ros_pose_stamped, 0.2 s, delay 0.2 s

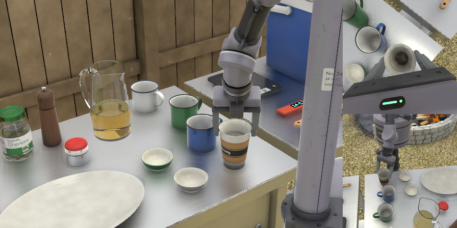R 493 297 1002, 35 4 -94, 11 -99 0, 83. Camera -698 208 1708, 86 18 -48, 19 -98 -3
pose: {position: {x: 0.4931, y: 0.2974, z: 1.0016}, orientation: {x: -0.982, y: -0.055, z: -0.178, w: 0.009}}
gripper: {position: 0.0833}

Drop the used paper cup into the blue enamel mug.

pose: {position: {x: 0.4931, y: 0.2974, z: 1.0056}, orientation: {x: -0.982, y: -0.055, z: -0.178, w: 0.009}}
gripper: {position: 0.0828}
